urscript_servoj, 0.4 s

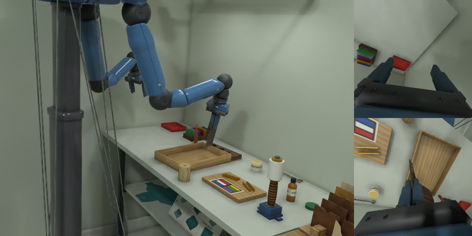R joints 13 14 96 12 -112 -35, 502 -266 1002, 0 20 -98, -45 87 18, 7. L joints 23 7 111 0 -98 -9, 502 392 1046, 31 13 -94, -24 97 6, 94. Torso joints 831. Base. Camera -736 -1515 1464, 61 75 -24, 79 -62 6
servoj([0.2194, 0.2372, 1.6704, 0.2063, -1.9481, -0.6188]) # right
rq_move(236) # right
servoj([0.3954, 0.1298, 1.9288, -0.0017, -1.7119, -0.1613]) # left
rq_move(0) # left
set_torso([0.831])
set_base([0.000, 0.000, 0.0000])

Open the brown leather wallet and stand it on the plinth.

servoj([0.4023, 0.3656, 1.4932, 0.1399, -1.9666, -1.0383]) # right
rq_move(253) # right
set_base([0.000, 0.000, -0.0002])
